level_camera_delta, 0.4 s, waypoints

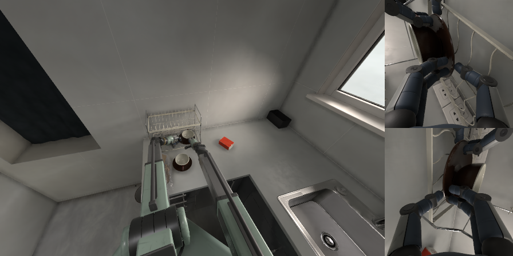R -10 811 737, -26 58 77, -28 -81 51, 9, tips 0 -19 144, 12 8 144, -12 6 145. L -116 814 763, 62 54 57, -46 84 -30, 10, tips 0 20 145, 12 -9 144, -12 -6 145. Camera 891, 0 66 75, 100 0 0

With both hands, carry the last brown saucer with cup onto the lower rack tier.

R513493471497501501506t500502501i500506501m500509501 L482487478494498503505t500498500i500494501m500491501
